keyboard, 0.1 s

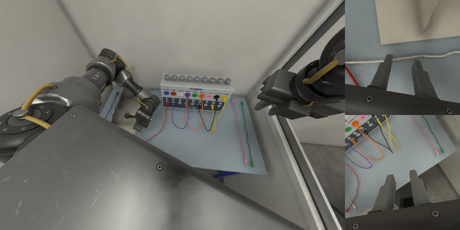R 255 256 179, 16 94 30, 88 0 -47, 25. L -222 701 342, -36 92 14, 36 0 93, 33. Base. Head 28 58. Camera 1608, 0 85 53, 100 0 0

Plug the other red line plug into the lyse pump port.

L> a12 f3 s21 q7 j1 z3
